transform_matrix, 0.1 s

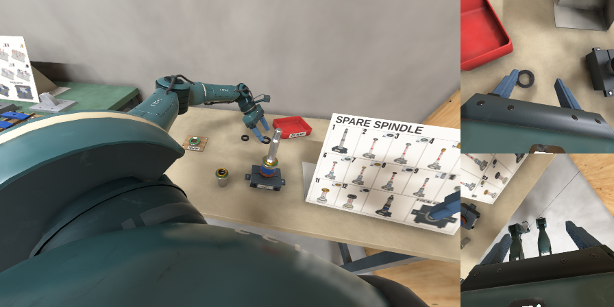R 387 -155 275, 0 0 -100, 0 -100 0, 110. L 584 350 63, 21 -60 -77, -95 -32 -1, 74. Base. Head 46 46. Camera 85 58 506, 48 50 -72, 72 -69 0
right matrix: 1.000 -0.001 0.001 0.387 -0.001 -1.000 0.003 -0.155 0.001 -0.003 -1.000 0.275; gripper: 0.110
left matrix: 0.240 -0.949 0.205 0.584 -0.735 -0.316 -0.599 0.350 0.634 -0.007 -0.774 0.063; gripper: 0.074
base: 0.000 0.000 0.000
head: 0.804 0.803

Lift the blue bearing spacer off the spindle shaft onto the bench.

right matrix: 1.000 -0.001 0.001 0.387 -0.001 -1.000 0.002 -0.155 0.001 -0.002 -1.000 0.274
left matrix: 0.149 -0.978 0.143 0.541 -0.709 -0.207 -0.675 0.336 0.690 -0.001 -0.724 0.079
